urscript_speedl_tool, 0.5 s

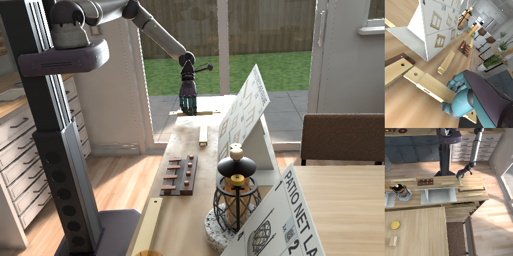R -31 508 1277, 3 100 -2, -3 -2 -100, 30, tips 15 24 124, 21 69 126, 4 70 125, -12 70 122, -27 67 110. Base. Camera 552, -3 42 91, 100 7 0

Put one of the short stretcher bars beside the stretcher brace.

speedl(in_tool([-0.001, -0.002, 0.019, 0.00, 0.00, 0.00]), a=5)
rq_move(213)
set_thumb([0.000, 0.000, 0.000])
set_index([0.000, 0.000, 0.000])
set_middle([0.000, 0.000, 0.000])
set_ring([0.000, 0.000, 0.000])
set_little([0.000, 0.000, 0.000])
set_base([0.000, 0.000, 0.000])
